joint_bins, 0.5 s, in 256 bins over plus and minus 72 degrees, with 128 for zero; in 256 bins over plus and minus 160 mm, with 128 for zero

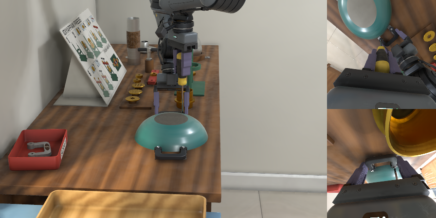R joints -7 34 -86 78 19 -15 17, 72 -102 22, 26 42 -87, -86 52 0, 85. L joints 15 3 -92 89 -72 -75 -14, 57 -62 169, 1 1 -100, 3 -100 -1, 30. Torso joints 740. Base. Camera 910 1319 643, -46 -81 -35, -87 50 -1

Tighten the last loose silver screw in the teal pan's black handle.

128 128 128 128 128 128 128 204 153 115 96 128 125 154 61 1 128 128 128 128
